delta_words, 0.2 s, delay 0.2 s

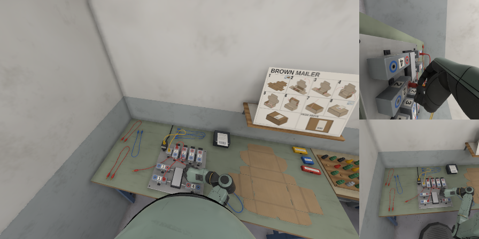R 69 814 344, -16 66 73, -99 -9 -14, 0, tips 21 46 128, 25 65 130, 8 52 84, -13 49 75. Base. Head 7 46. Camera 893, 0 72 70, 100 0 0

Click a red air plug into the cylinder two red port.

R away 1 tipright 1 open 12t501487501i498515500m499499504r500499505 B500500500
